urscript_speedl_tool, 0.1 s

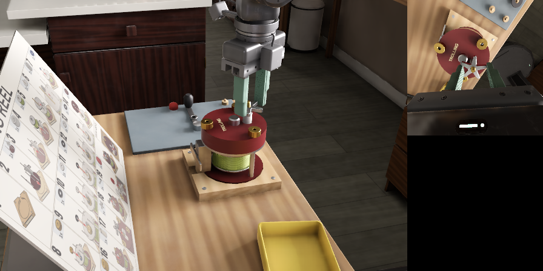R 85 370 700, 0 100 0, 68 0 73, 45. Camera 515, 0 53 85, 100 -1 0

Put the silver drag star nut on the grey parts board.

speedl(in_tool([0.004, 0.002, -0.003, -0.01, -0.01, -1.54]), a=5)
rq_move(165)
